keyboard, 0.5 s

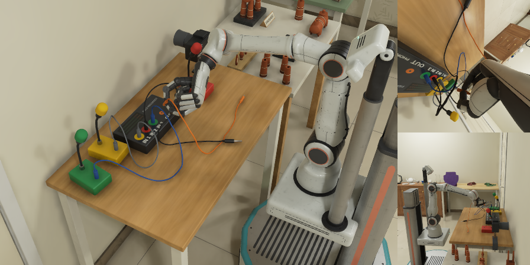R -124 1084 1299, -94 26 -20, 31 55 -78, 0, tips 25 53 155, 26 77 157, 9 64 89, -15 61 80, -31 59 72. Base. Camera 1266, 0 69 73, 100 0 0

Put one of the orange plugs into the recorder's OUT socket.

> a10 f46 w86 k19 e18 l9
